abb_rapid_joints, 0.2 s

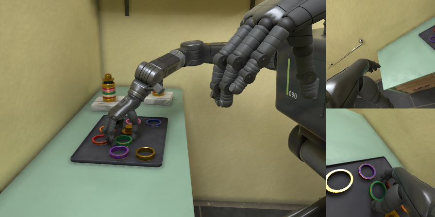R joints 92 45 -92 97 65 -49 40, 584 -146 799, -2 8 -100, 92 38 2, 55, tips 15 12 124, 24 82 126, 7 81 125, -10 41 65, -21 39 59. L joints 9 116 34 122 106 -75 45, 396 302 1092, 0 0 -100, -100 0 0, 96, tips 15 12 123, 21 -106 124, 4 -106 125, -13 -107 122, -28 -104 102. Torso joints 187. Base. Camera 562 578 1179, -13 -92 -36, -99 13 2
T_ROB_R: MoveAbsJ [91.7,45.4,-91.9,97.5,64.6,-49.5,39.7], vmax, fine, tool0;
T_ROB_R: g_MoveTo 54.6;
T_ROB_R: Set_thumb [15.2,11.9,124.5];
T_ROB_R: Set_index [24.0,81.9,125.7];
T_ROB_R: Set_middle [6.6,81.2,125.2];
T_ROB_R: Set_ring [-9.6,40.6,64.9];
T_ROB_R: Set_little [-21.5,39.2,58.9];
T_ROB_L: MoveAbsJ [9.4,116.4,34.4,121.8,105.6,-74.9,45.3], vmax, fine, tool0;
T_ROB_L: g_MoveTo 96.0;
T_ROB_L: Set_thumb [15.1,12.0,123.1];
T_ROB_L: Set_index [21.1,-105.6,124.2];
T_ROB_L: Set_middle [4.0,-106.2,125.3];
T_ROB_L: Set_ring [-12.6,-106.9,121.5];
T_ROB_L: Set_little [-28.1,-104.4,102.2];
Set_torso [186.6];
Set_base [0.0,0.0,0.0];

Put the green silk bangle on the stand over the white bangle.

T_ROB_R: MoveAbsJ [92.3,45.6,-91.5,97.9,65.3,-50.2,39.5], vmax, fine, tool0;
T_ROB_R: g_MoveTo 37.6;
T_ROB_R: Set_thumb [15.3,18.9,124.5];
T_ROB_R: Set_index [23.0,79.2,125.7];
T_ROB_R: Set_middle [6.6,78.2,125.1];
T_ROB_R: Set_ring [-9.6,40.6,62.6];
T_ROB_R: Set_little [-20.4,39.2,56.6];
